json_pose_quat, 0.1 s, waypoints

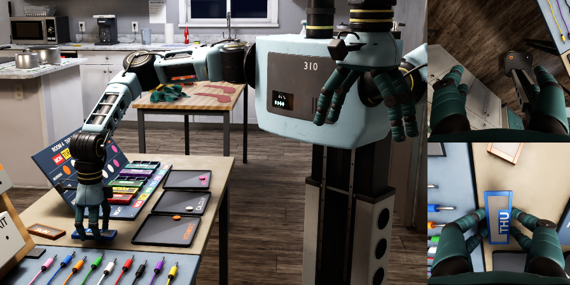R 455 -361 24, 0 0 -100, -75 -66 1, 36, tips 19 -26 130, 19 26 131, -19 26 131, -19 -26 130. L 358 311 400, 0 0 -100, 0 -100 0, 112, tips 19 66 131, 19 -66 131, -19 -66 131, -19 66 131. Base. Camera 1019 708 572, -65 -72 -26, -74 67 -1
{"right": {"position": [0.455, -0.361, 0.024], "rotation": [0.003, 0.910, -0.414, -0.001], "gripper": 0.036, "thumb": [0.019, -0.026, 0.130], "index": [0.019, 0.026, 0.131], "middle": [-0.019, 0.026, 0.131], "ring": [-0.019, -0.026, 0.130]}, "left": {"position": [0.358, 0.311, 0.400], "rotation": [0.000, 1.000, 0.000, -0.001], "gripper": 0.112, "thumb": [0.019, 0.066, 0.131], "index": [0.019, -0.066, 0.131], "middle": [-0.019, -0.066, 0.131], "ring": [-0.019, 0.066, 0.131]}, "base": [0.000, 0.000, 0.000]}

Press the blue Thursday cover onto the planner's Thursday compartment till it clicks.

{"right": {"position": [0.455, -0.361, 0.025], "rotation": [0.003, 0.907, -0.421, -0.001], "gripper": 0.022, "thumb": [0.019, -0.020, 0.129], "index": [0.019, 0.015, 0.128], "middle": [-0.019, 0.014, 0.128], "ring": [-0.019, -0.015, 0.128]}, "left": {"position": [0.358, 0.312, 0.400], "rotation": [0.000, 1.000, 0.000, 0.000]}}
